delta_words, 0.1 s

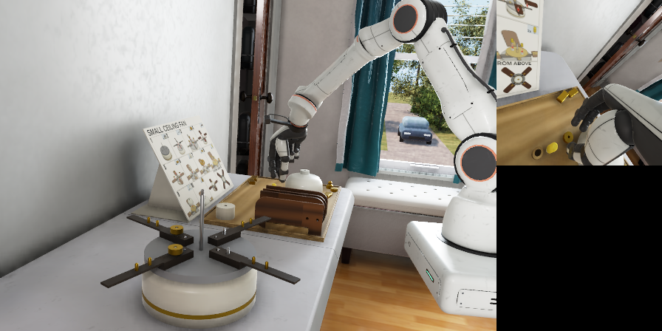R 126 366 1457, 1 100 -1, -25 1 97, 32, tips 21 40 177, 34 93 178, 9 93 178, -14 58 94, -30 56 84. Base. Camera 432, 1 23 97, 100 -5 0

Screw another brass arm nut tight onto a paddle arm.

R left 2 down 26 away 5 tipaway 0 open 1t500500500r500500499l500500499 B500500500
